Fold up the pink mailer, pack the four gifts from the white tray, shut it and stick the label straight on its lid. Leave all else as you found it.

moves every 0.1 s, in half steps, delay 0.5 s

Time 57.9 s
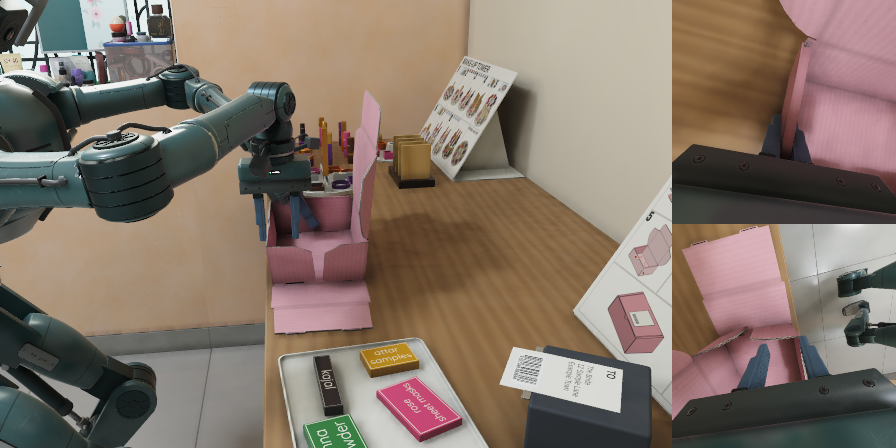C522 R474596476500600500401500490041e442548409 L487612533549587504508500400010e413549587

L502548504
hold
hold
hold
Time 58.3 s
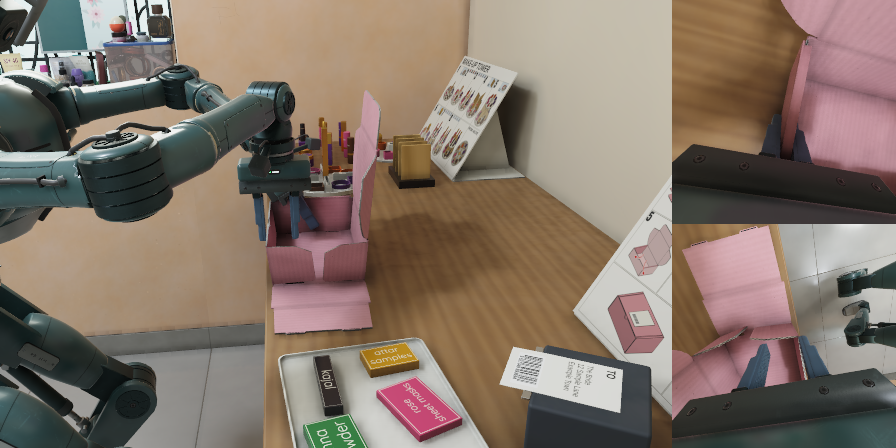C522 R474596476500600500401500490041e442548409 L487613533548588504508500400010e413550587

L502532504500500496510
L502518504500500496509
R503502501 L504502505
L504488505502500490482
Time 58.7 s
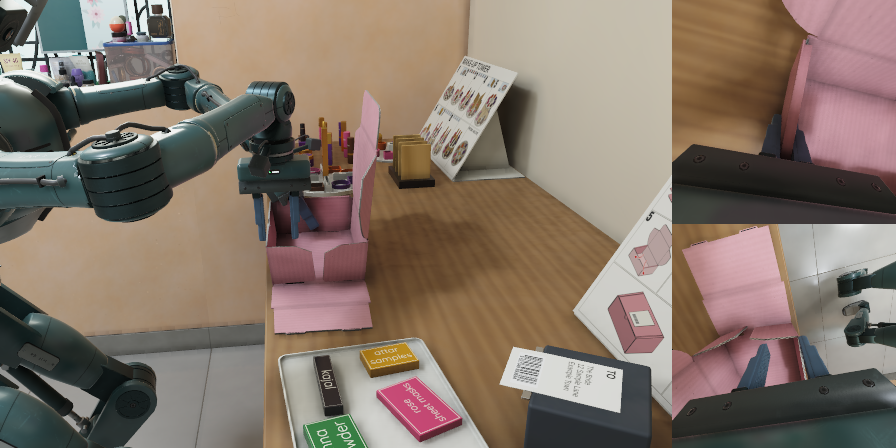C522 R474596476500600500401500490041e442548409 L487613533547588504508500400010e413550587

L503486503
hold
hold
hold
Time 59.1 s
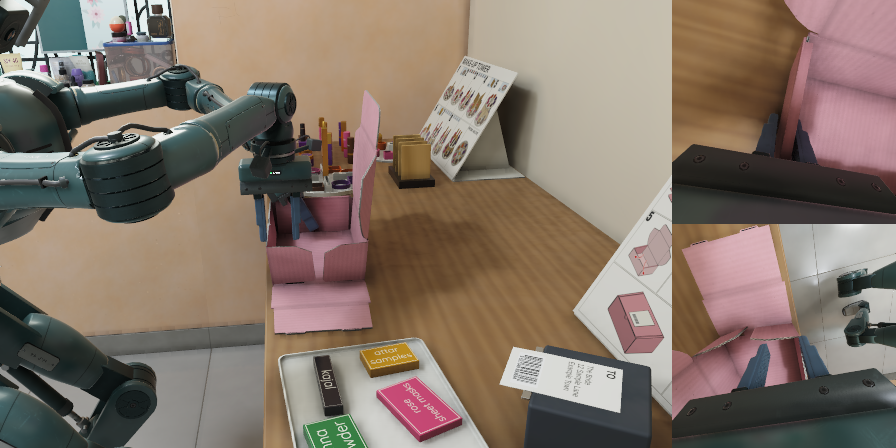C522 R474596476500600499401500490041e442549409 L486613533546589503508500400018e413550587

hold
hold
hold
L498500501
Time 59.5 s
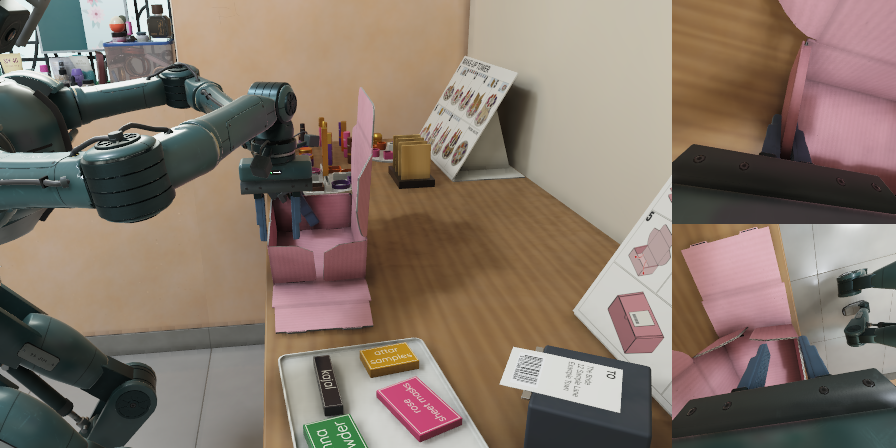C522 R474596476500600499401500490041e442548409 L487611533549587504508501400009e412549588

L496498502
hold
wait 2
R478482486514460496505
R456466471526420490500e458498416 L497498499
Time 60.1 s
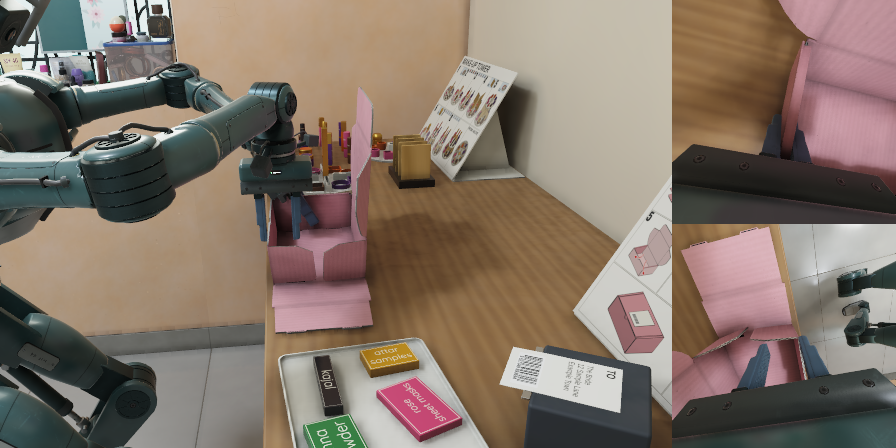C522 R474596476500600499401500490041e442548409 L487611534549587504508501400009e412549588

R452468460530408484500 L480496496498498501500
R457482462528412479485 L465498496
R466498463522420477500 L459500496499496498500
R472508462517428475476 L458500495
R477516462516434471500 L459502496498496501500
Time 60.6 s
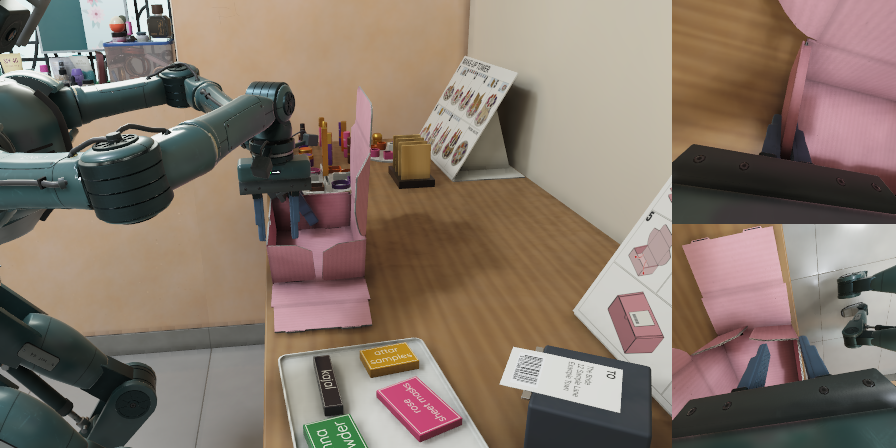C522 R472595475500600503402501478044e440549406 L487611534549587504508500400009e412548588

R480520461515438469487 L463502495498496501510
R480526461513442466500 L477498497500498500504
R480536461513446461488 L489496500501500502509
R484554464513458457500 L489488500
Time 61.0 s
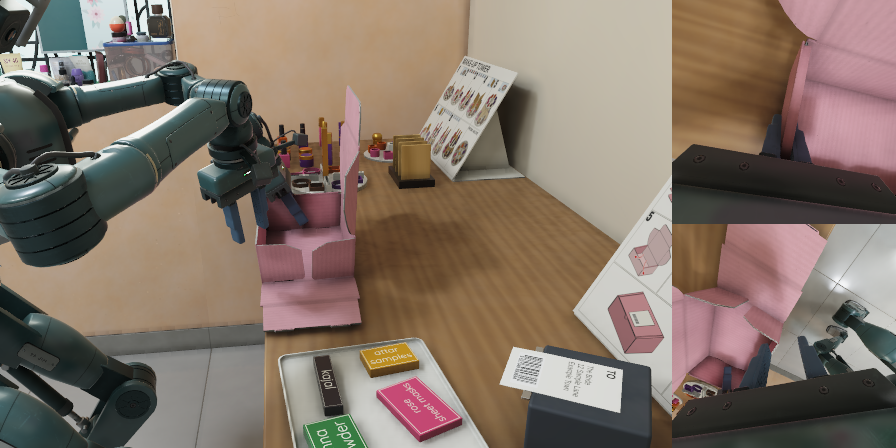C522 R463590466506596526438524426034e428552386 L480610533550587505510500400009e410548591

R487574466513474457500 L482474499500500500506
R490586472515490460500 L468448497e485464511
R492588477517502464500 L458430495498498501505e483454510
R494576481515506469500 L470440492492484506500
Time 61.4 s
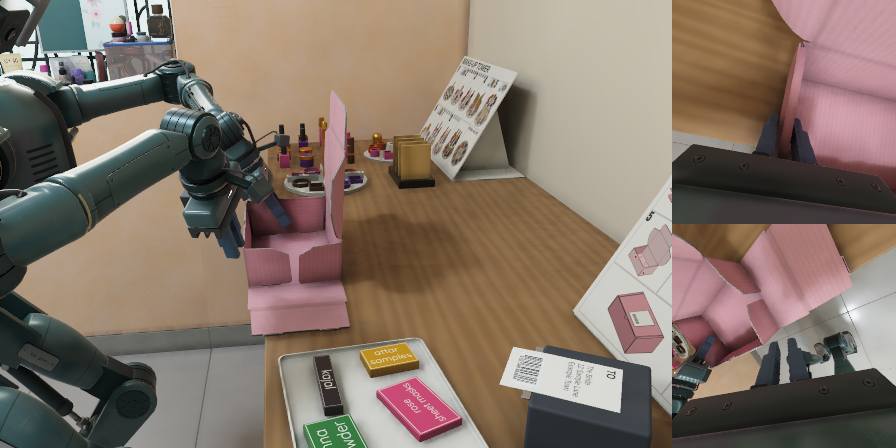C522 R458594458513590542486543411012e412556372 L473610532550587506512499401019e409547593

R495566485513506475500 L485462487483472510500
R496558486512506477500 L495474485480462513507
R497534493 L506484480473440519500
R497510499503500497500 L519494474465420524507
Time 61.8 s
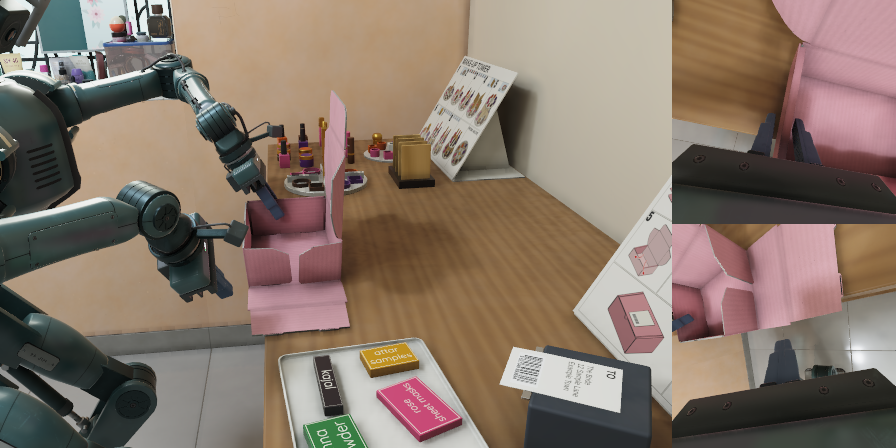C522 R455607451527580553518550415000e391557363 L470606532549587506512500401025e407543594

L526502471466412526500e534510448
L526502471471410528507e532508444
L524504471477408528500e530508440
L525514473484408527504
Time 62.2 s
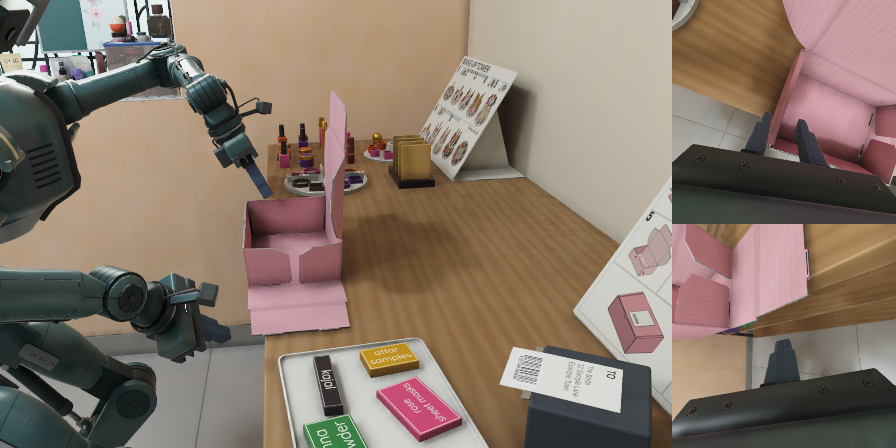C522 R454624447547564560527555421000e385556362 L464593529543590505531490405037e406538594

L522532475489420525500
L517550479494436520500
L510568489498464510500
L505578496
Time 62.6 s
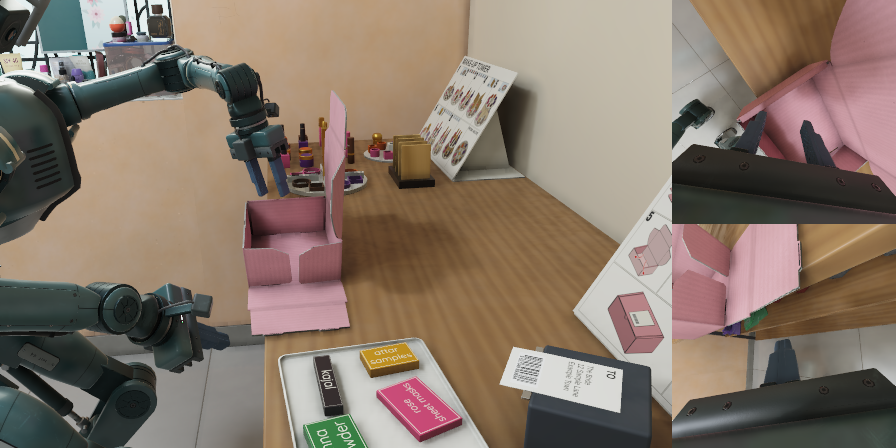C522 R453626447548563561528555421000e385556362 L469593523521598502584483448051e413540583

L502570499e501528502
L500558500500500500500
L500546500
L501536502
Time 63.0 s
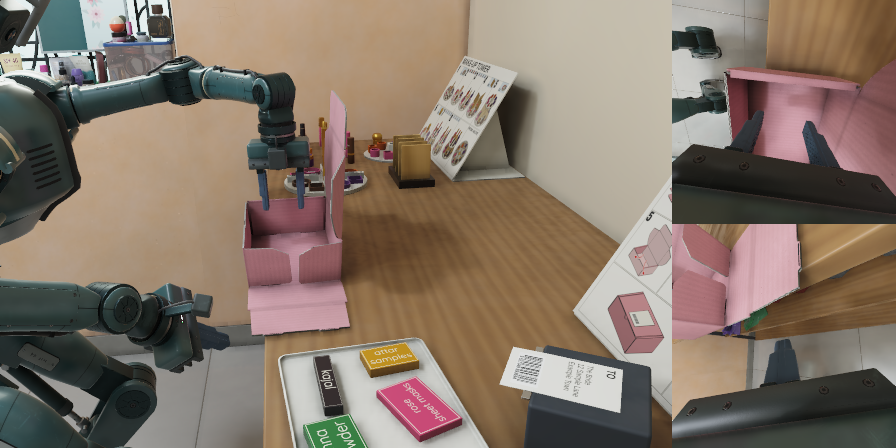C522 R453626447548563561528555421000e385556362 L474600518501600500600499507055e419545570

L500526500
hold
hold
hold
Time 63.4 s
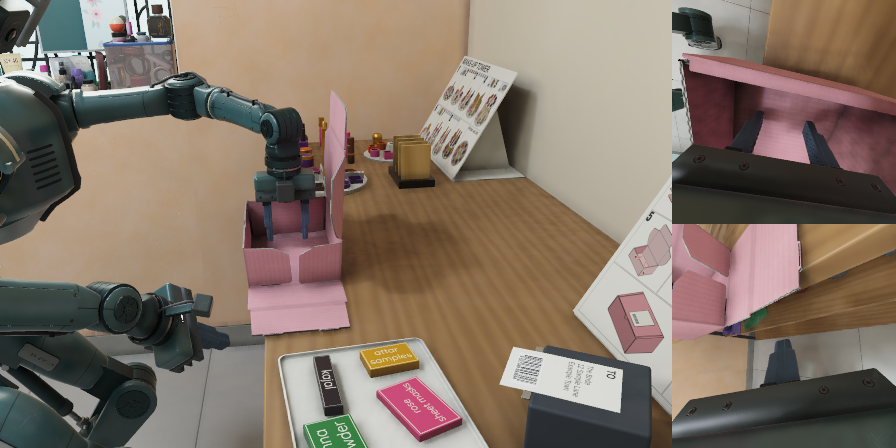C522 R454626447548563561528555421000e385556362 L474613517500600500599500512055e420553569

R525502502
R548504505
R555504506 L500526500
R552498503
